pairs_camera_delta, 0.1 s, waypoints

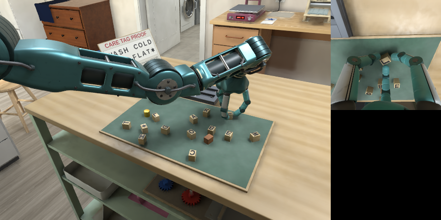R 216 8 797, 6 83 55, 45 47 -76, 30, tips 0 -24 152, 20 12 152, -20 12 152. Base. Camera 494, -6 -83 -55

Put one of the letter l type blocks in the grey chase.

position x=+0 y=+3 z=+2 rotation rx=+0.0 ry=+0.0 rz=-0.1 thumb thumb_x=+0 thumb_y=+0 thumb_z=+0 index index_x=+0 index_y=+0 index_z=+0 middle middle_x=+0 middle_y=+0 middle_z=+0 | base forward=+0 left=+0 turn_left=+0.0
